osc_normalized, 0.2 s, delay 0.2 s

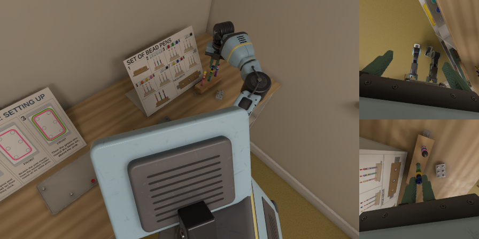R 21 -813 933, 1 0 -100, -97 23 -1, 14. L 340 136 1044, 0 0 -100, 0 -100 0, 110. Base. Camera 217 66 1741, -4 -55 -83, -100 -5 8

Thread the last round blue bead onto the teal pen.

[0.000, -0.001, -0.011, 0.000, 0.000, 0.000, 1.00, 0.000, 0.000, 0.000, 0.000, 0.000, 0.000, -1.00, 0.000, 0.000, 0.000]
